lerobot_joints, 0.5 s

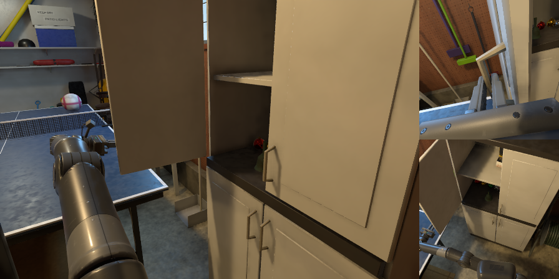R joints -88 71 12 31 -92 92 102, 251 810 1021, 99 0 -16, 0 -100 0, 12. Camera 34 -214 1362, 50 80 -32, 85 -53 -2
{"j1.pos": -88.1, "j2.pos": 71.0, "j3.pos": 12.4, "j4.pos": 31.2, "j5.pos": -91.9, "j6.pos": 92.4, "j7.pos": 102.3, "grip.pos": 11}

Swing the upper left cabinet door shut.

{"j1.pos": -86.4, "j2.pos": 67.0, "j3.pos": 15.9, "j4.pos": 39.1, "j5.pos": -92.2, "j6.pos": 96.0, "j7.pos": 106.6, "grip.pos": 0}
